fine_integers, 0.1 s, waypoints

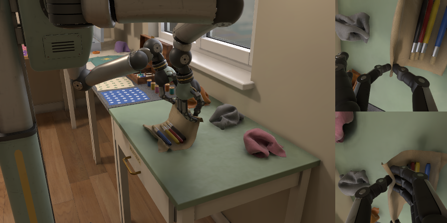R 480 -85 870, 25 1 -97, -97 2 -25, 0, tips 0 -6 143, 23 7 145, 0 11 146, -23 7 145. L 486 88 873, 34 -15 -93, -94 -6 -33, 0, tips 0 11 144, 23 -90 138, 0 -7 145, -23 -90 138. Base. Camera -33 -996 1327, 38 84 -39, 91 -41 -1
48031,-8546,86988,-20683,21036,-2528,0,0,-600,14319,2303,747,14535,0,1109,14630,-2303,666,14542,48553,8765,87260,-21264,20624,-5315,0,0,1074,14406,2303,-9042,13795,0,-695,14495,-2303,-9036,13812,0,0,0

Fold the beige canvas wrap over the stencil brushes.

48691,-8550,86315,-20668,21029,-2541,0,0,-346,14214,2303,740,14489,0,797,14521,-2303,695,14496,49314,8784,86547,-21308,20636,-5314,0,0,916,14322,2303,-9051,13787,0,-503,14400,-2303,-9034,13858,-42,-47,-1
